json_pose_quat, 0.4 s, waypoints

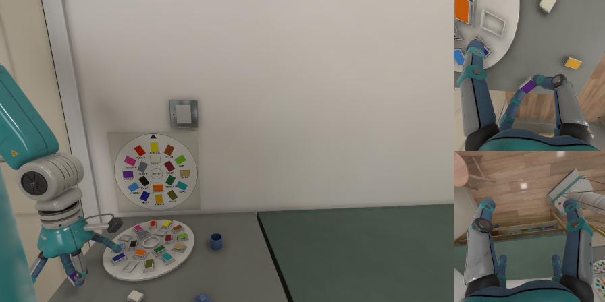R 360 -453 404, 0 0 -100, 0 100 0, 126, tips 0 -73 123, 72 0 123, 0 72 123, -72 0 123. L 135 525 50, 0 0 -100, 24 -97 0, 22, tips 0 17 123, 85 0 117, 0 -19 123, -85 0 117. Base. Head 49 15. Camera 137 70 397, 64 73 -25, 75 -66 0
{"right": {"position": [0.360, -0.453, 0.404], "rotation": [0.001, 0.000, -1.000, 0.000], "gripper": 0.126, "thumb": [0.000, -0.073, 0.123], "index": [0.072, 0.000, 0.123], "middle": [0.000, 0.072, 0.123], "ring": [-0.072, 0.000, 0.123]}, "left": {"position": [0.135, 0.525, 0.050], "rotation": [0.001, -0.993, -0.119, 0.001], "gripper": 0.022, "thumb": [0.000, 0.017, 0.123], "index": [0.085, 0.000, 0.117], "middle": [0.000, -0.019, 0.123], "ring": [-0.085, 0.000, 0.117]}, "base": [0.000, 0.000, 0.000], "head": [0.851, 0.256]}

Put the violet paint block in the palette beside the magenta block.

{"left": {"position": [0.217, 0.603, 0.049], "rotation": [0.001, -0.971, -0.239, 0.001], "gripper": 0.008, "thumb": [0.000, 0.009, 0.119], "index": [0.076, 0.000, 0.121], "middle": [0.000, -0.006, 0.117], "ring": [-0.078, 0.000, 0.121]}}
